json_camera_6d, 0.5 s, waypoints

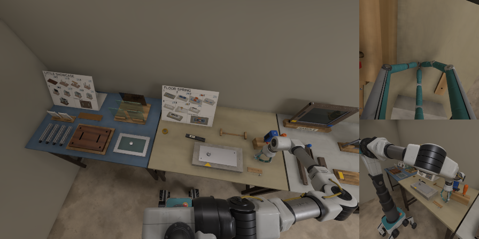R 577 281 1158, 1 50 86, -40 80 -46, 15, tips 0 -14 200, 12 7 200, -12 7 199. Base. Camera 1159, -1 -50 -87
{"arm": {"position": [0.577, 0.281, 1.158], "rotation": [0.918, 0.340, -0.205, -0.397, 0.795, -0.458], "gripper": 0.015, "thumb": [0.000, -0.014, 0.200], "index": [0.012, 0.007, 0.200], "middle": [-0.012, 0.007, 0.199]}, "base": [0.000, 0.000, 0.000]}

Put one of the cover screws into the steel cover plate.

{"arm": {"position": [0.577, 0.282, 1.159], "rotation": [0.918, 0.340, -0.204, -0.396, 0.796, -0.458], "gripper": 0.000, "thumb": [0.000, -0.005, 0.200], "index": [0.005, 0.003, 0.200], "middle": [-0.005, 0.003, 0.199]}, "base": [0.000, 0.000, 0.000]}
